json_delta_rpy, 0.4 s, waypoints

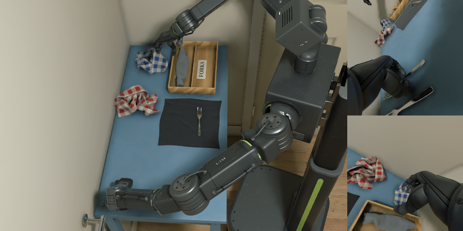R 617 -141 981, 0 0 -100, 100 9 0, 54, tips 13 6 105, 18 73 105, 3 73 105, -10 73 102, -23 75 92. L 527 418 778, 10 4 -99, -35 94 0, 5, tips 14 -26 91, 15 -52 91, 5 -36 62, -8 -34 55, -18 -33 50. Base. Camera -14 917 2154, 31 -52 -79, -90 -42 -8

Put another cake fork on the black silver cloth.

{"right": {"position": {"x": 0.0, "y": 0.2, "z": 0.1}, "grip": 0.68, "thumb": {"thumb_x": 0.1, "thumb_y": 0.5, "thumb_z": 0.0}, "index": {"index_x": 0.0, "index_y": -0.5, "index_z": 0.0}, "middle": {"middle_x": 0.1, "middle_y": -0.4, "middle_z": 0.0}, "ring": {"ring_x": -0.5, "ring_y": -0.5, "ring_z": 0.0}, "little": {"little_x": 0.5, "little_y": -0.9, "little_z": 0.0}}, "left": {"position": {"x": -0.3, "y": 0.7, "z": -0.8}, "rotation": {"roll": 0.1, "pitch": 0.0, "yaw": 0.0}, "grip": 0.00, "thumb": {"thumb_x": 0.1, "thumb_y": -4.0, "thumb_z": 0.1}, "index": {"index_x": 0.2, "index_y": 7.4, "index_z": 0.9}, "middle": {"middle_x": 0.0, "middle_y": -0.2, "middle_z": -0.4}, "ring": {"ring_x": 0.0, "ring_y": -0.1, "ring_z": -0.6}, "little": {"little_x": 0.1, "little_y": 0.0, "little_z": -0.5}}, "base": {"forward": -0.1, "left": 0.0, "turn_left": 0.0}}
